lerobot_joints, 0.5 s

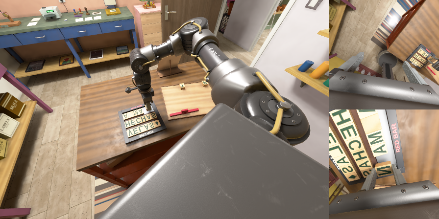R joints 93 38 -112 100 -70 -1 -96, 503 -294 929, 0 -1 -100, 92 -39 0, 42. L joints 137 6 -144 62 -78 62 129, 584 238 1314, 1 0 -100, 0 -100 0, 110. Torso joints 799. Base. Head -43 53. Camera 88 -50 1491, 45 -41 -79, -68 -73 -1
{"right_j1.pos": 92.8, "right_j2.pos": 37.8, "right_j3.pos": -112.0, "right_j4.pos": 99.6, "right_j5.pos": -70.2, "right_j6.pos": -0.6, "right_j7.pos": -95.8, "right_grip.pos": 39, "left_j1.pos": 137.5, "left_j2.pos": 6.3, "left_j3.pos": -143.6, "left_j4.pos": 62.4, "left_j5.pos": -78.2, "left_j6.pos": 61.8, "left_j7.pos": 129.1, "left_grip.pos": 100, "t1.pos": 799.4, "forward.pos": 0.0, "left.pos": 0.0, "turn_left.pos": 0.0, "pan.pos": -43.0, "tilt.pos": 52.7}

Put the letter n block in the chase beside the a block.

{"right_j1.pos": 92.8, "right_j2.pos": 35.7, "right_j3.pos": -112.5, "right_j4.pos": 97.8, "right_j5.pos": -69.1, "right_j6.pos": -0.3, "right_j7.pos": -98.1, "right_grip.pos": 31, "left_j1.pos": 137.4, "left_j2.pos": 6.3, "left_j3.pos": -143.6, "left_j4.pos": 62.4, "left_j5.pos": -78.1, "left_j6.pos": 61.8, "left_j7.pos": 129.0, "left_grip.pos": 100, "t1.pos": 799.5, "forward.pos": 0.0, "left.pos": -0.3, "turn_left.pos": 0.0, "pan.pos": -43.0, "tilt.pos": 52.6}
